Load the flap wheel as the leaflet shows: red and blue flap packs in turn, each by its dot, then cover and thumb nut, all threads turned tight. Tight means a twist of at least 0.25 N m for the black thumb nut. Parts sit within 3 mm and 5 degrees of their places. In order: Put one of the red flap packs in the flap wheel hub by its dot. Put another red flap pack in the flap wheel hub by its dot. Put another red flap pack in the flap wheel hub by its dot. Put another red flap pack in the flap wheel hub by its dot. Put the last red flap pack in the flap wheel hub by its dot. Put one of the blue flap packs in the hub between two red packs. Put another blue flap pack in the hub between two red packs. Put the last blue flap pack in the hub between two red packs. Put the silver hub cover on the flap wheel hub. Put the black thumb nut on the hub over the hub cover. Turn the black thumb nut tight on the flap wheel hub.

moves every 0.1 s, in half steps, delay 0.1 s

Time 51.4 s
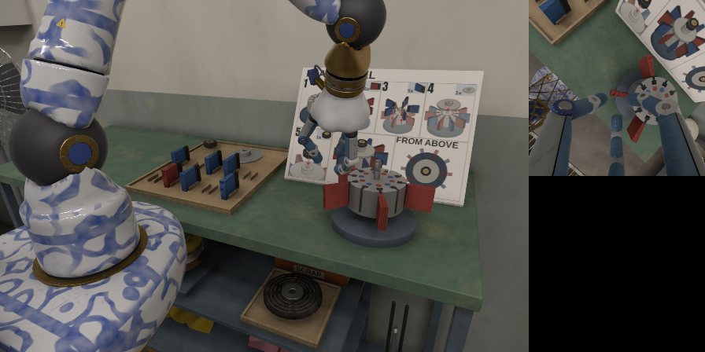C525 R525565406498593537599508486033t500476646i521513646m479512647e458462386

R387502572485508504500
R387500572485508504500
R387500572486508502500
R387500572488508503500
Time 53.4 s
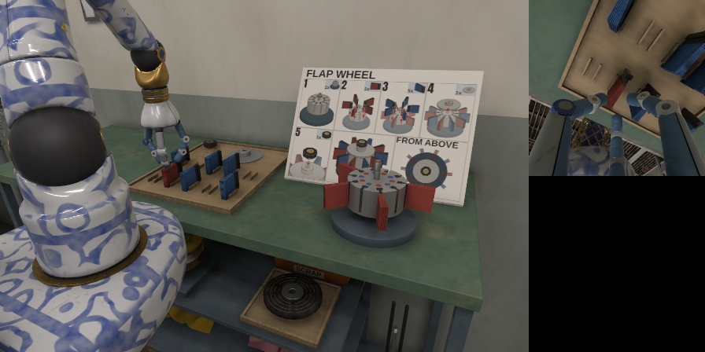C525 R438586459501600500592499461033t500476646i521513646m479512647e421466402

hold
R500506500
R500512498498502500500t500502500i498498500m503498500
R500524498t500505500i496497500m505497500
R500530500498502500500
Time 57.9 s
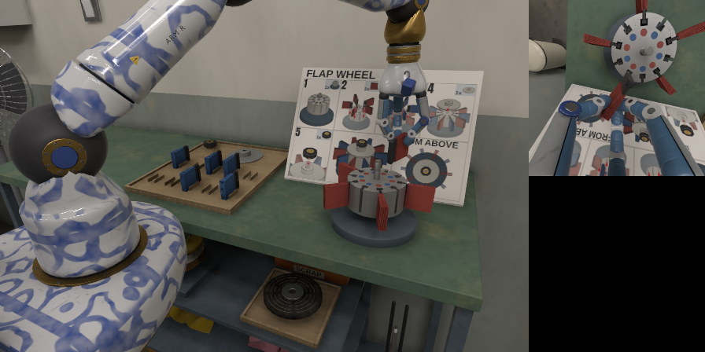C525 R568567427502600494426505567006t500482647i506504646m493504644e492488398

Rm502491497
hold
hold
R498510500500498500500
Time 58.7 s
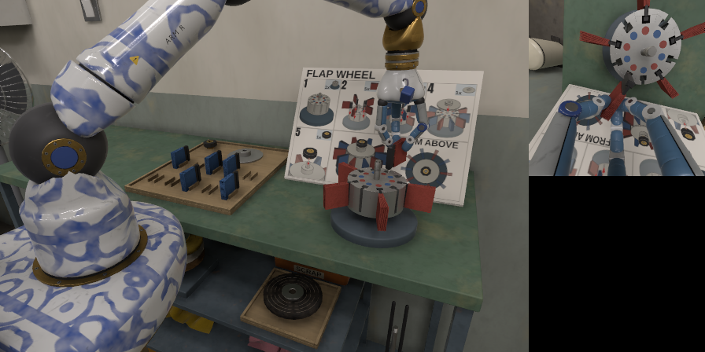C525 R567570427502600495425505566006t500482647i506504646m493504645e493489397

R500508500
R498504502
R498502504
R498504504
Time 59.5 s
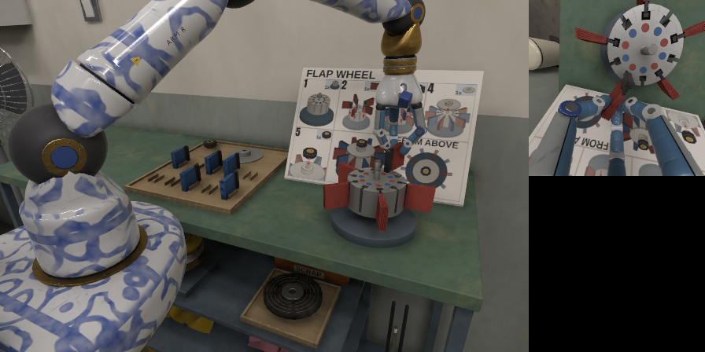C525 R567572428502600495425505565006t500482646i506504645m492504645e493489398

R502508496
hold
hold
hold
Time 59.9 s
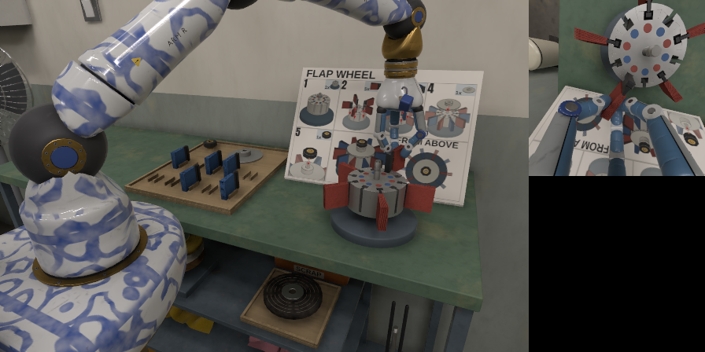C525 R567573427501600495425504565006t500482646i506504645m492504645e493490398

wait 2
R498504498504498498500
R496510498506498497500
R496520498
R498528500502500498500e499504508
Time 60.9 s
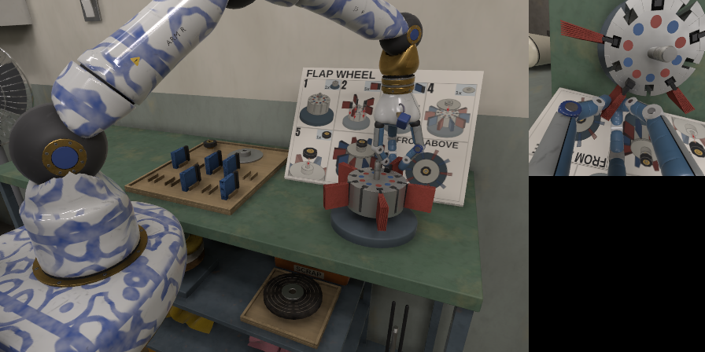C525 R566582427503600498424504565007t500482646i506505646m493505645e493490398

Rt500499500i501500500
Rt500499500i502500500m498501500
Rt500498500i502501500m497501500
Rt500497500i503501500m496501500
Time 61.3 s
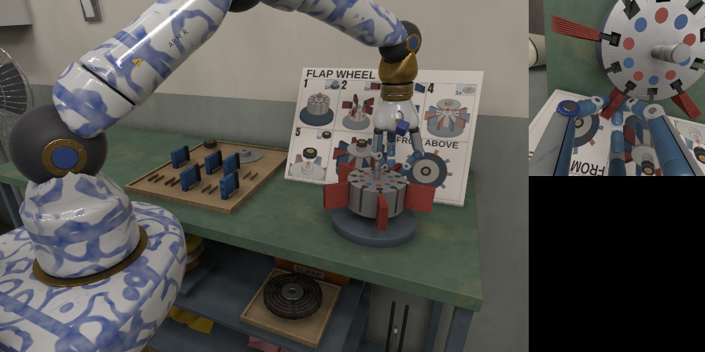C525 R566583427503600498424504565011t500479647i507505646m491506645e493490399

Rt500498499m497501500
Rt500500499
Rt500502500i502501500
Rt500504500
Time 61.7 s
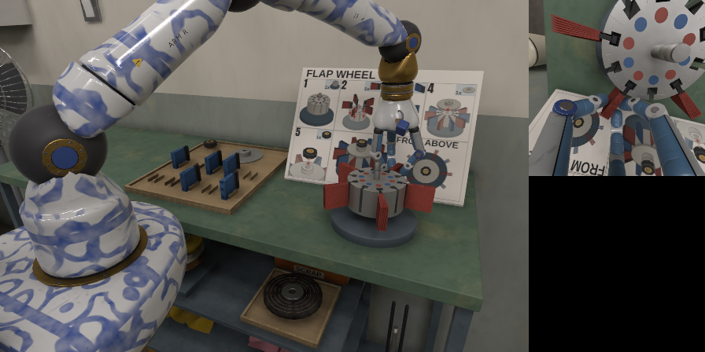C525 R567583427503600498424504565015t500478646i508506645m488507645e493490399

R500498498i503501500
R500486498
R498470500t500499500i505501501m499501500
R490452501500506500500t500495500i513505501m493504501
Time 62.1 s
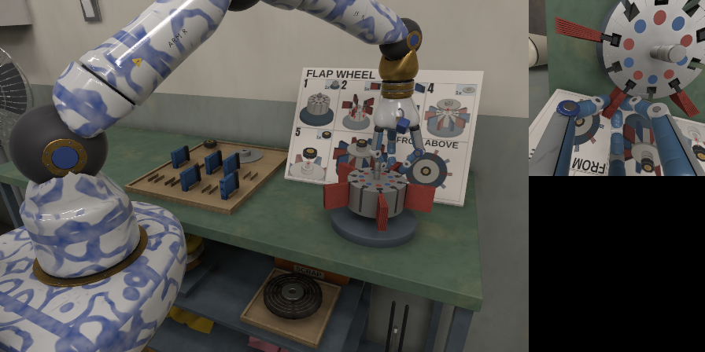C525 R567580427503600498424504565016t500480647i511507645m488507645e493489398

R475442505502516500500t500494500i510505501m492504501
R444454512502538500500t500497500m493504501
R413474521504560500500t500499500
R384492527504580500500
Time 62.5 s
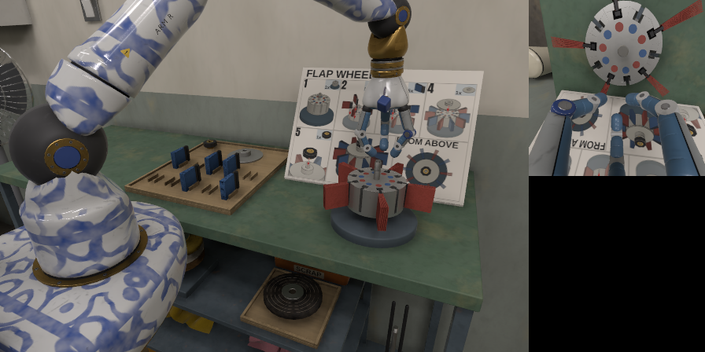C525 R556572429503600499443503582032t500475647i521512646m480512646e483480398

R370498530504592500500
R364500531506596503500
R364502531506596503500
R362502531504598502500e409464502
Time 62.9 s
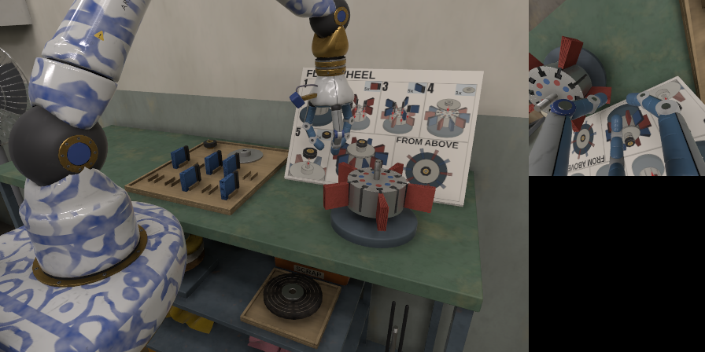C525 R528571435503600500508500600033t500475647i521512646m479512646e464469399

R362502531504598504500e414470498
R362502533504596504500
R362502533504596504500
R362502531504596504500
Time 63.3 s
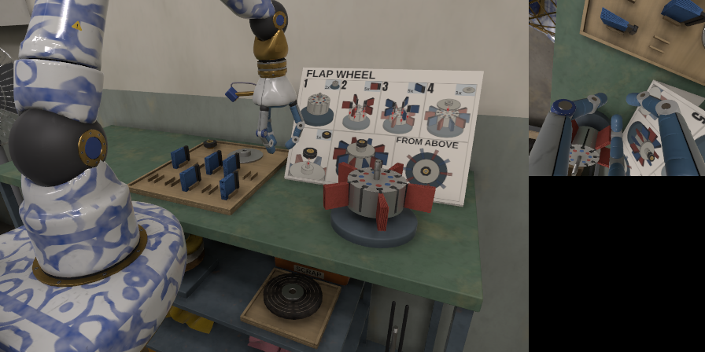C525 R499571442502600500570499571033t500475647i521512646m479512646e446463396

R362504531504598504500
R364516531502596504500
R366532533502594504500
R372550532502592504500
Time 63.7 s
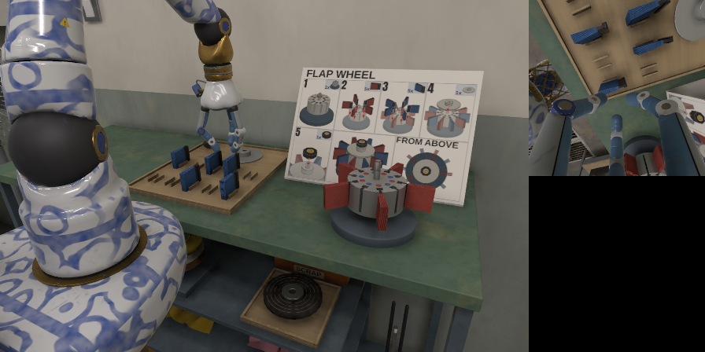C525 R470575448502600499600499509033t500475647i521512646m479512646e435461394

R382560527502584504500e444518534
R413550519502560504500e452518533
R446532512502538502500e470512521
R477516506502520502500
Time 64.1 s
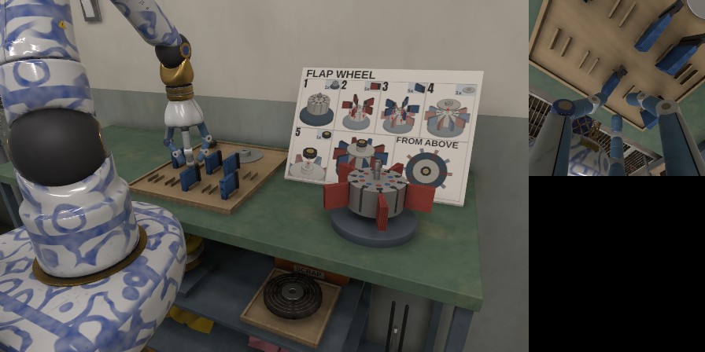C525 R452585452501600500593499464033t500475647i521512646m479512646e425464400

hold
R500500500
hold
hold
R500504502498500500500
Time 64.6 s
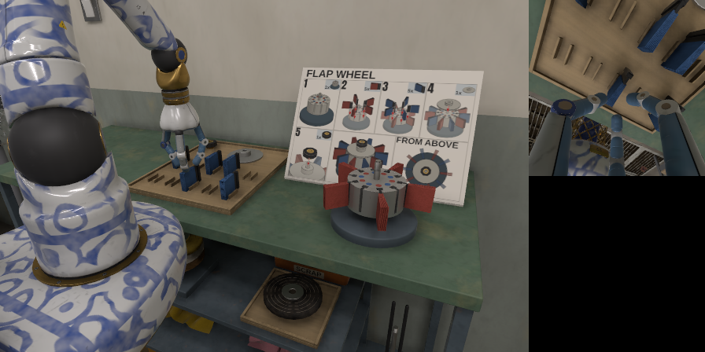C525 R451585452500600500592500461033t500475647i521512646m479512646e425464400

R500512502t500503500i498499500m502499500
R500524502498500500500t500505500i496498500m504498500
R500530500498500500500t500505500
R500526500t500505500i496498500m504498500
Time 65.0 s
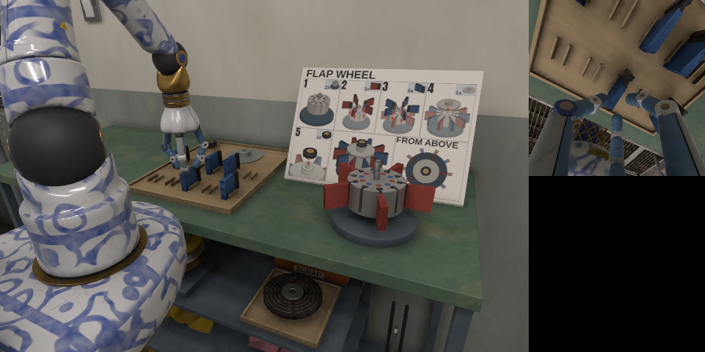C525 R451589452500600498592499461027t500479647i519511646m481511646e424466404

R500518500t500505500i496498500m504498500
R502510500t500505500i496498500m504498500
Rt500505500i496497500m504498500
Rt500499500i500499500m504497500
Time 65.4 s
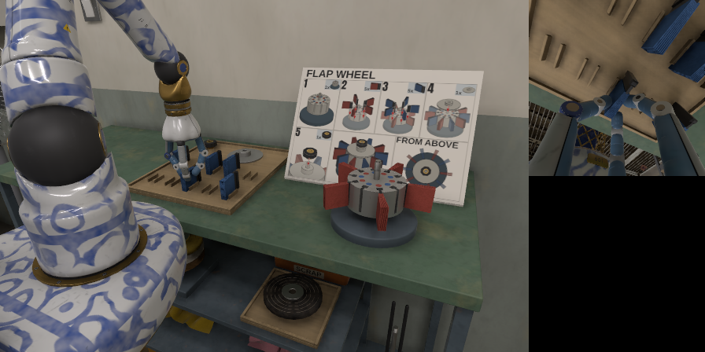C525 R451592453500600498592499461018t500484647i515509647m485509647e424468406

Ri501500500m504497500
Rm505496499
Rm505496500
Rt500503499i498499499m501498499
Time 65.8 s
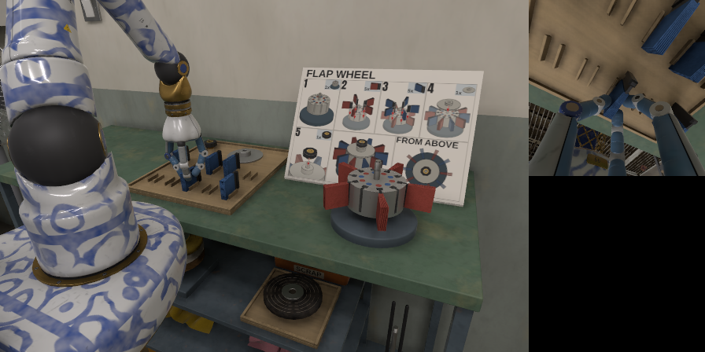C525 R451592453500600498592499461016t500482647i515509647m489507647e424468406

Rt500508497i492495496m506495496
Rt500513494i487492493m511492492
R500494500t500515493i486491492m515490490
R502478498i491492494m512490491
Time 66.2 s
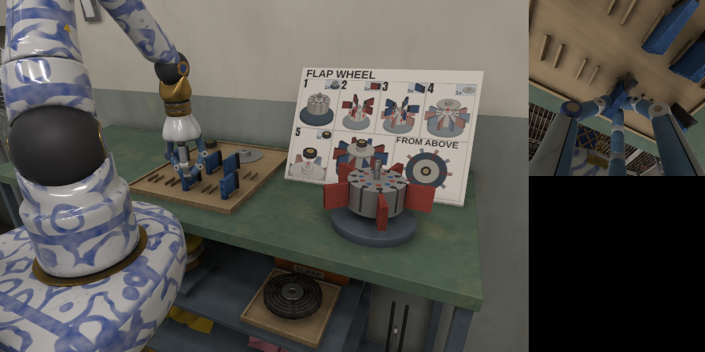C525 R451592452500600498592499461008t500484647i508507644m494507645e424467406

R513456495500494500500t500515493i493493496m509489493
R538428488500482500500t500514493i494492496
R567406479498468500500m508488493
R600394469498450500500
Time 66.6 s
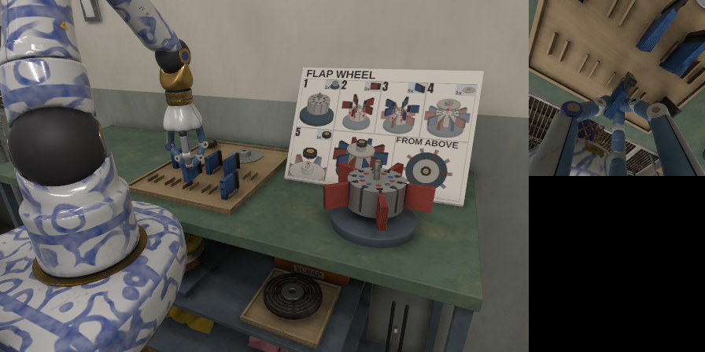C525 R456581451500600498595500469007t500484646i508506644m495507645e429462396

R621394461498438500500
R631408458496434500500i494492495m507487493
R636428457496432500500
R635460459496432502500
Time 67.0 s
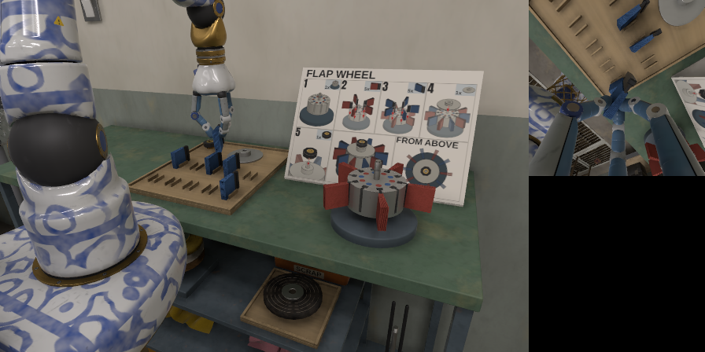C525 R481560444500600498599500512007t500484647i508506644m495506645e438458387

R635482459496432502500i495492496m506487494
R635494459496432500500
R636498457498432500500
R636498457498432500500i496492496m505486493
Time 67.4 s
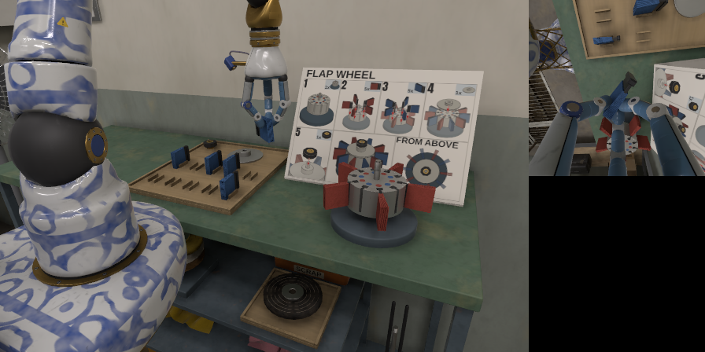C525 R509556435499600496581503558007t500483647i508506644m494506645e449463395

R635498459498432500500
R635498459498430502500
R635500459498432502500t500516492i497492497m505486494
R635500459498432500500
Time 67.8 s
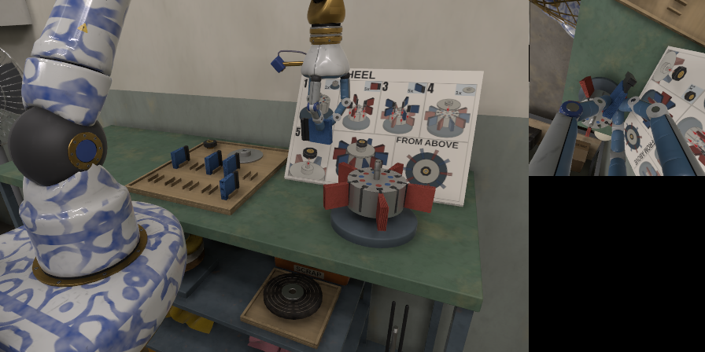C525 R537556427498600495543505590007t500483647i508505644m494505645e468471400

R635500461498432500500
R627506462498436502500
R616516467500442502500
R587532475500456500500i498492497m504486494
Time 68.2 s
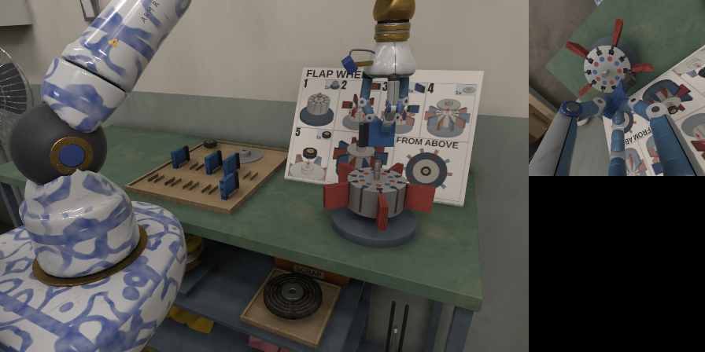C525 R564557419498600494497506600007t500483647i508505644m494505645e490486398

R554546484500474500500
R525544493500488498500
R510532499
Ri499491497
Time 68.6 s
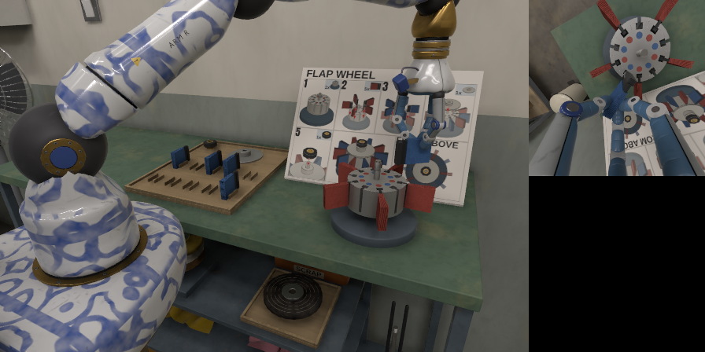C525 R574566416498600494480506598007t500483647i508505644m494505645e497493397

R500504502
hold
hold
hold
R502508500500498502500
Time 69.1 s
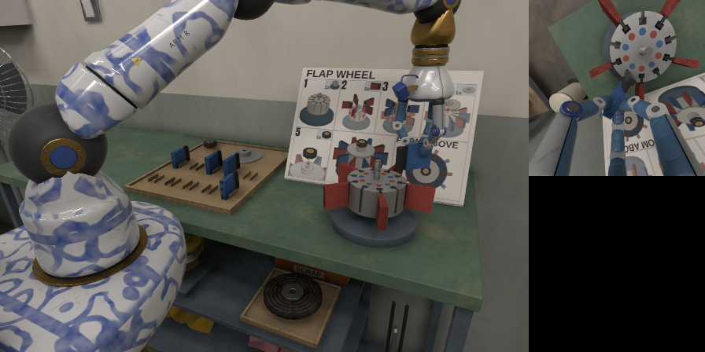C525 R574567416499600494480506598007t500483647i508505644m494505645e497493397

R502514500
R504514500500500502500
R502510500500500502500
R502508500t500517491i499491498m504487494
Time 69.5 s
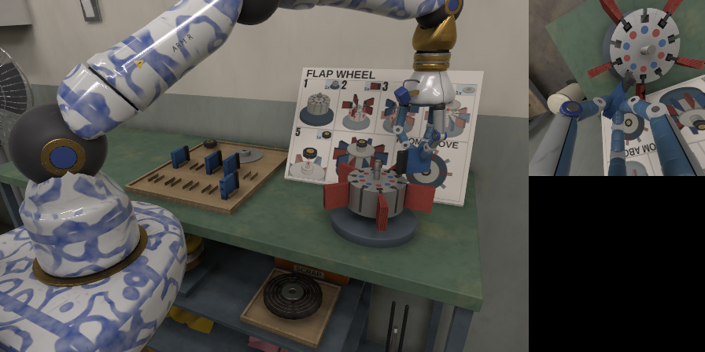C525 R575570416497600494479506598007t500483647i508505644m494505645e498496397

R500508500e501508506
R500504502e499504508
R500504504
R500504504
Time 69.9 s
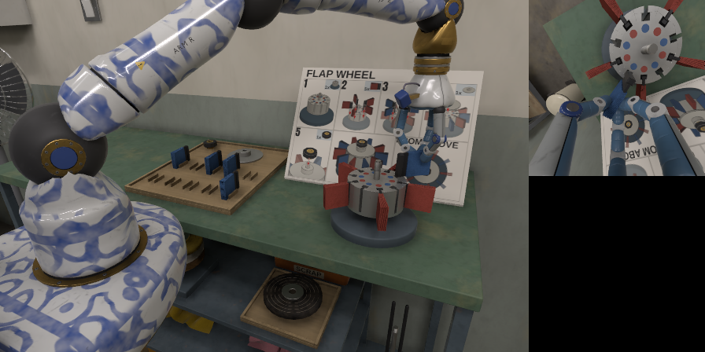C525 R575571416497600494479506598007t500483647i509505644m495505645e499497398

R500504504
R500504502
R500504498
R498506496
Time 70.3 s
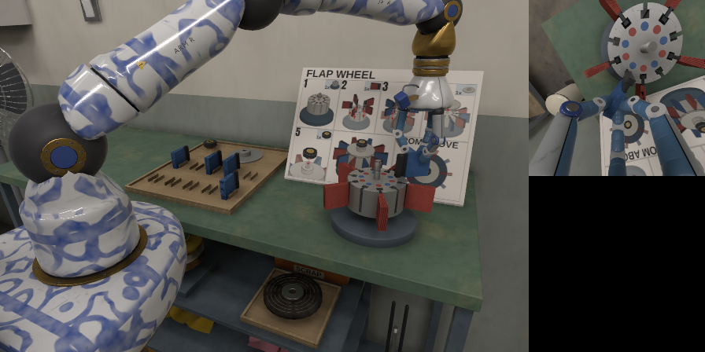C525 R575572417497600494479506598007t500483647i509505645m495505645e499497398

R498506496
R500504498
hold
hold
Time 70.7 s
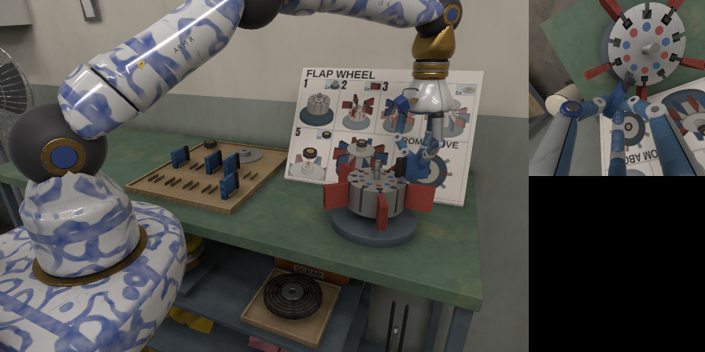C525 R575573416497600494479506598007t500483647i509505645m495505645e498497398

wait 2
R500504500
R498510500502502500500
R498522500
R500530500
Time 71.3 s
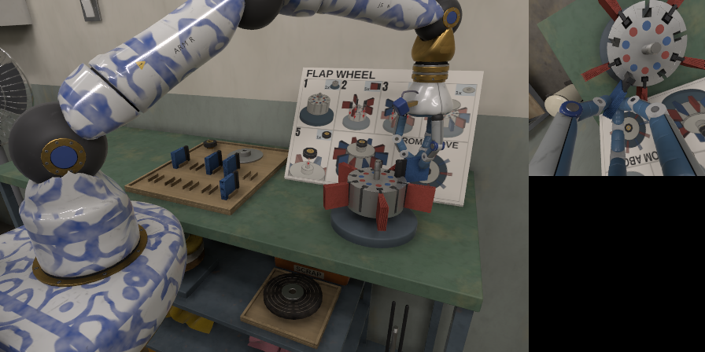C525 R574575416497600495480505598007t500483647i509505645m495505645e499497398

R500534502
R500534502t500513494i498495498m504494497
R500526500t500505498i500498499m501497499
R500516500t500499500i501500500m499500500
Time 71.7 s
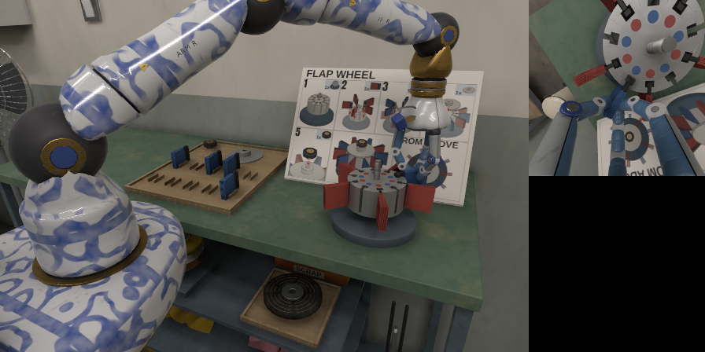C525 R574582416497600494480505598008t500483647i509505645m495506645e500499399

R500506500t500498500i501500500m498500500
Rt500498500i502501500m498500500
Rt500498499i503501500m497501500
Rt500498499i503501500m497501500
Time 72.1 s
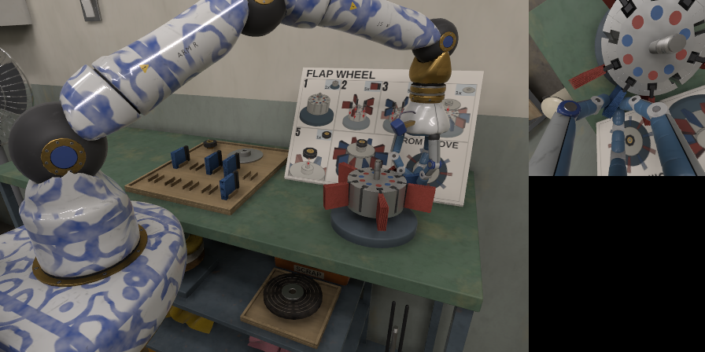C525 R574583416497600495480505598012t500479647i511506645m493507645e500499399

hold
Rt500501500i503502501m494502501
Rt500502500i504502501m493502501
Ri503502501m494502501
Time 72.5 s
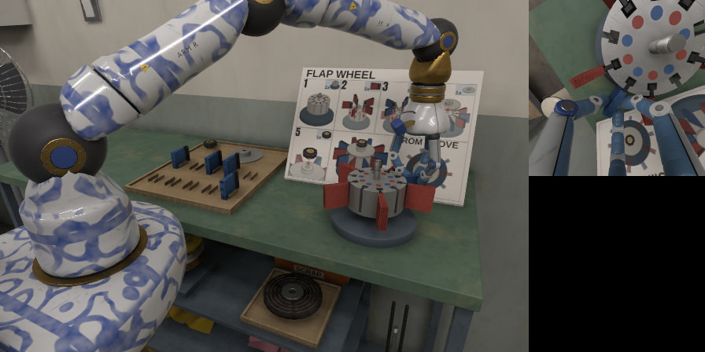C525 R574583416497600495480505598019t500479646i514508645m487509646e500499399

R500498500i502502501m496501501
R498488500i502501501
R498472500
R492448503500504498500
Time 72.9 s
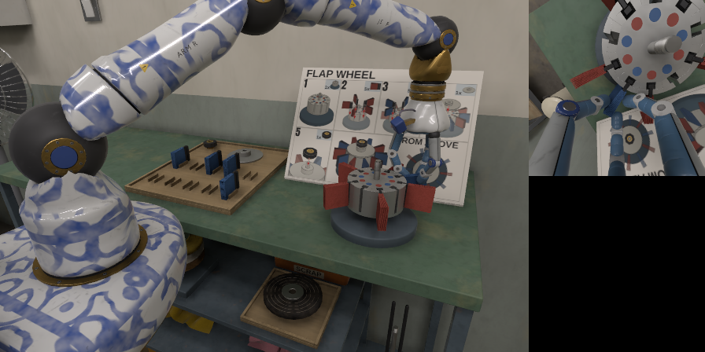C525 R574580416497600495480505598022t500480646i516509646m484510646e499498399

R481432508502512498500t500497500i503502500m497502500
R455436523506528497500t500495500i505503500m495503500
R430454536509544495500t500496500
R404474552513560495500
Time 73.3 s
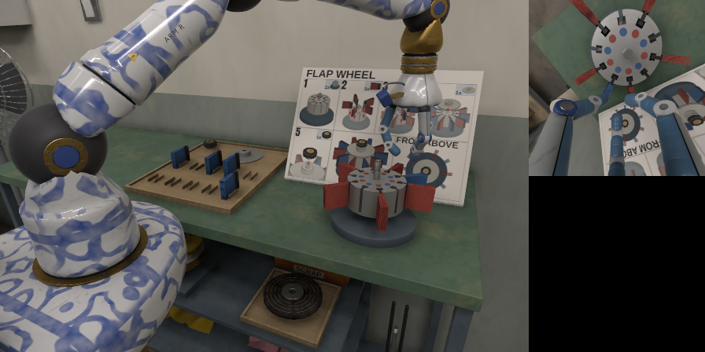C525 R566568421499600498499502600031t500476646i520512646m480512646e489486399

R387490560516568498500e400428517
R381500561518572498500
R380502563518574500500
R381500561518574504500
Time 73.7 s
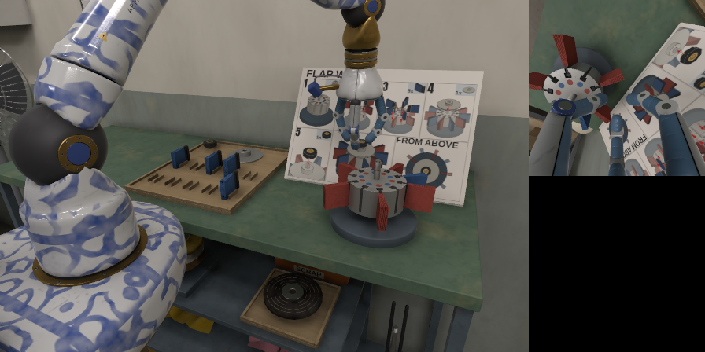C525 R542567434505599509549490587033t500476646i521512646m479513646e468472401

R380500563519574506500
R380502563521574508500
R382502563523572509500
R380506563523572511500
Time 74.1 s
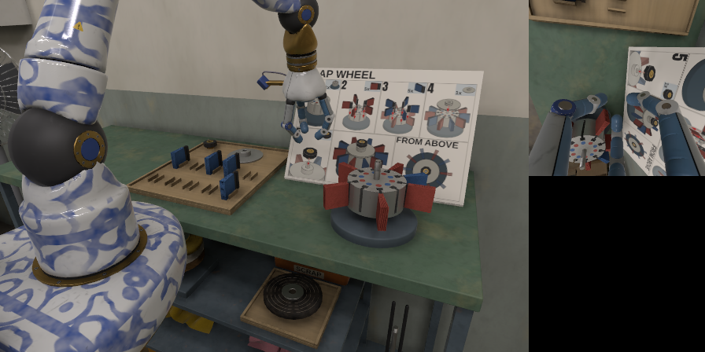C525 R517567447509598520586482547033t500476646i521512646m479513646e451464397

R380510563523572515500e436482483
R380528563524572517500e442492494
R382546563524570517500e451500507
R389558558524564517500e460506520
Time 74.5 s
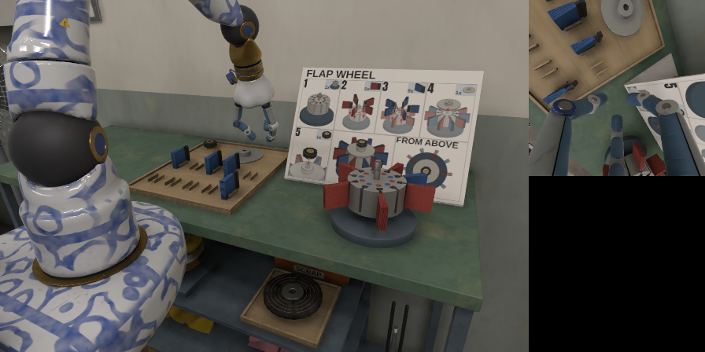C525 R492572460513594530599488495033t500476646i521512646m479513646e438462396

R402560553522558517500
R427548538517542512500
R455530523511526507500
R481514510508512505500
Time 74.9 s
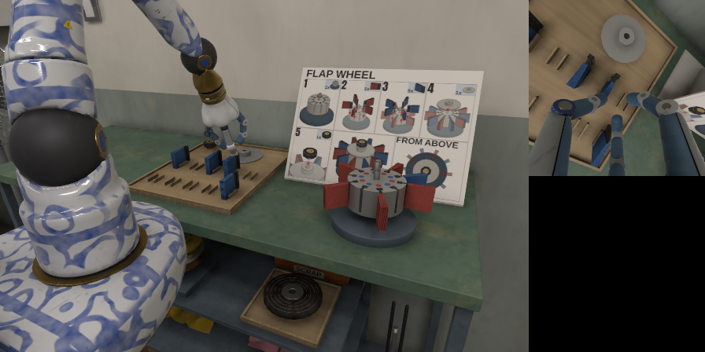C525 R476582469516592536593498463033t500476646i521512646m479513646e433464401

R494504503
hold
hold
hold
R502506502498500500500
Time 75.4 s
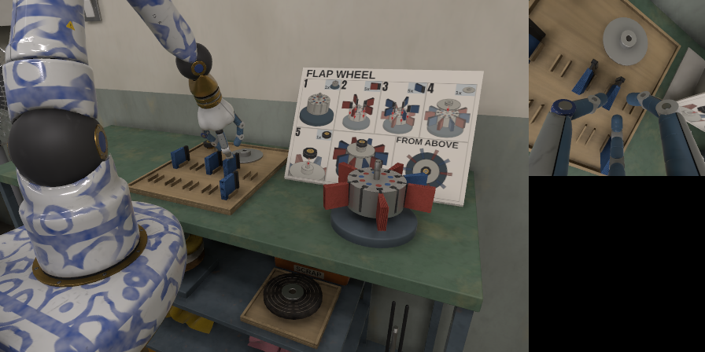C525 R475583469516591538592500461033t500476646i521512646m479513646e434464401

R502514504
R500528504498502502500
R500538504t500502500i498499500m502499500
R500540502t500505500i496498500m504497500
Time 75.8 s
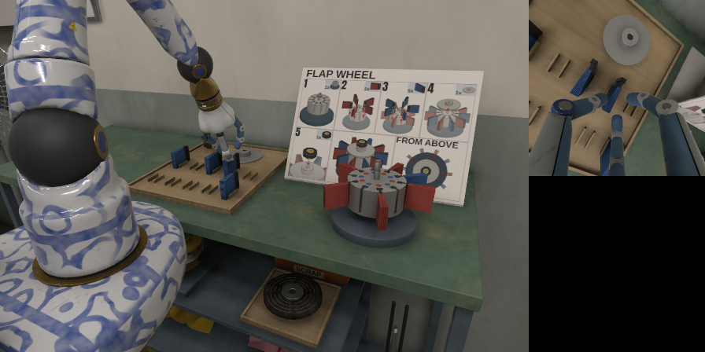C525 R475587470515592536592500460033t500476646i521512646m479513646e436466405

R502536500
R500522500t500505500i496498500m504497500
R500512500t500505500i496498500m504498500
Ri496498500m504498500
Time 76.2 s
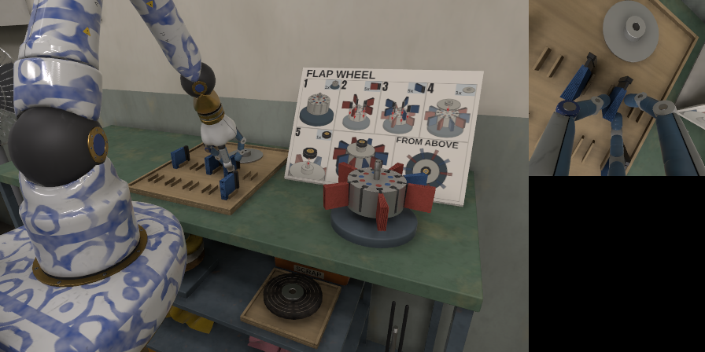C525 R475594470515592536592500460022t500482646i517510646m483509647e441468408

Rt500505500i496498500m504498500
Rt500499500i496497500m500499500
Ri496497500
Rt500503499i499499499m502498499
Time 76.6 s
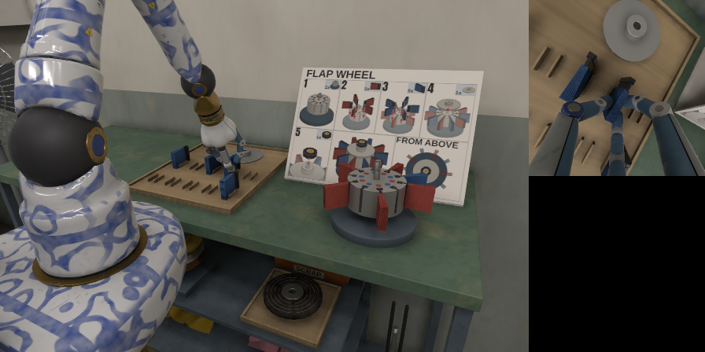C525 R475594470515592536592501460017t500483647i513508647m485509647e442468408

Rt500510497i495496497m509495496
R500500500t500514494i490493493m514492492
Rt500515493i486490491m515490491
R500496500m510490493
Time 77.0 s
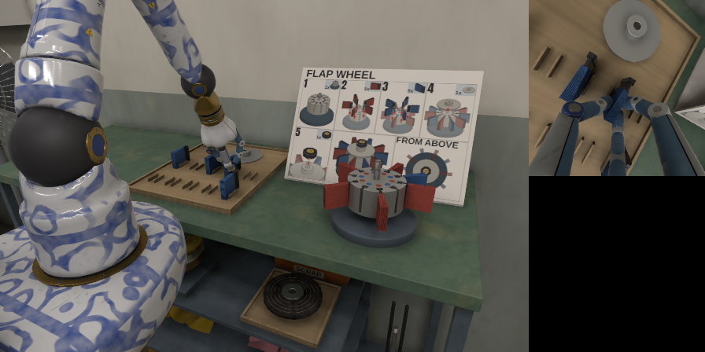C525 R475594470515592536592501460009t500485647i509508645m492508644e442468408

R502490498t500514493i492490494m506490496
R505470492i494490495m505490496
R514446481500502500500
R531420459500504500500
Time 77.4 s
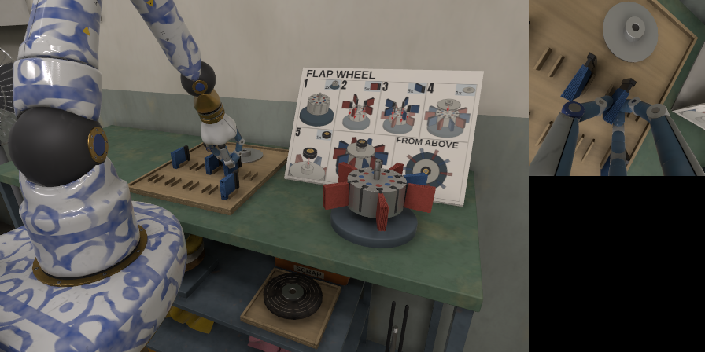C525 R476590469515592536592501460007t500485647i507507644m493507644e437466404

R551408437500508500500i495489495m504489495
R570414415500510502500
R581434400500512502500
R588458395502512500500t500515492i496489495m503488495
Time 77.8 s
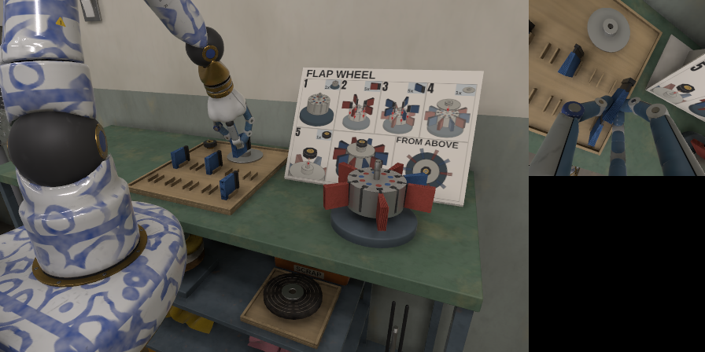C525 R488572455517592537590501455007t500485647i507507644m493507644e437458385

R588482395502512500500
R588496395500512500500
R590500393500512500500i497489496m502488496
R588500395500512500500
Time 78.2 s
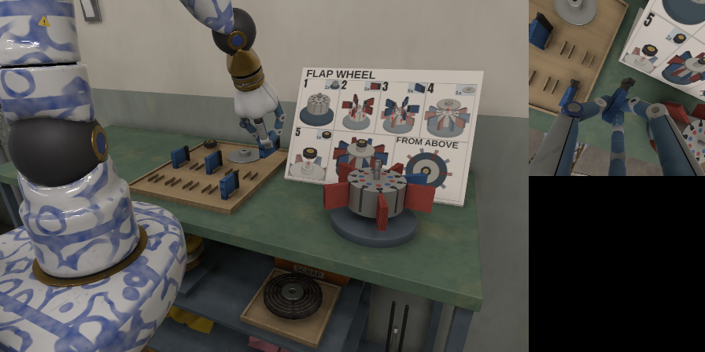C525 R506568433519591537586503448007t500484647i507506644m493506644e443456376

R588500395500512500500
R588502395500514500500i498489496m501488496
R588500397502514500500
R581500402502512500500t500517491m500489497
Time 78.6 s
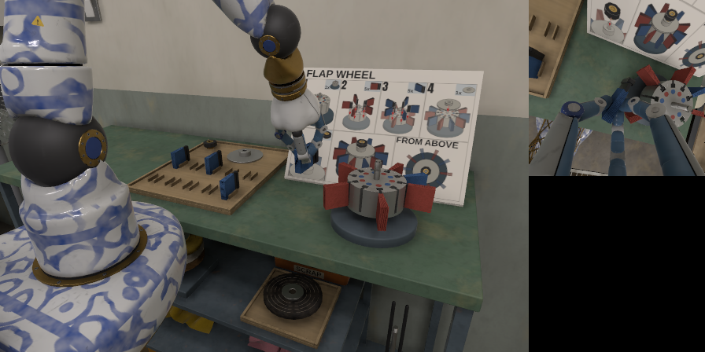C525 R525568411522591537580505441007t500484647i507506644m493506644e451458381

R570502413500510500500
R551504435500508500500
R532504461e530514517
R516502482
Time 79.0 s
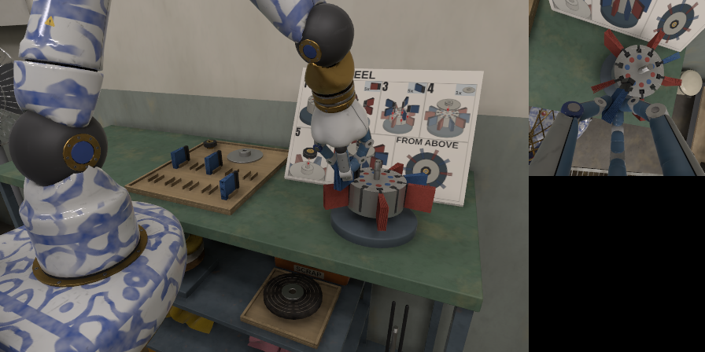C525 R539568396523590537577506436007t500484647i508506644m493506644e460462385

hold
hold
hold
hold
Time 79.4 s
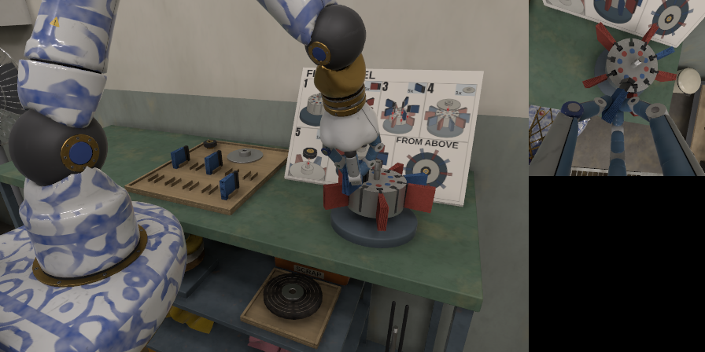C525 R540568394524590536577506436007t500484647i508506644m493506644e461463386

R502502500498498502500
R502506500496496504500
R502506500496496504500
R502504500496496502500
